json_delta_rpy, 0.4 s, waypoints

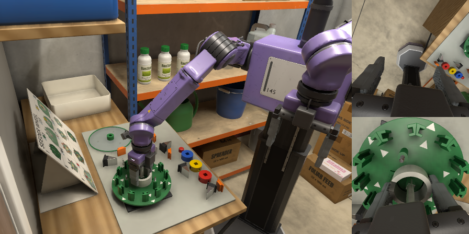R 540 -316 76, -1 0 -100, 99 10 -1, 70. L 525 125 422, 0 0 -100, 0 -100 0, 94. Base. Camera 1067 184 770, -70 -49 -52, -61 79 7

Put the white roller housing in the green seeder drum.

{"right": {"position": {"x": 0.1, "y": -0.1, "z": -8.1}, "rotation": {"roll": 0.0, "pitch": -0.1, "yaw": 0.0}, "grip": 0.64}, "left": {"position": {"x": -0.1, "y": -0.2, "z": 0.0}}, "base": {"forward": 0.2, "left": 0.0, "turn_left": 0.0}}
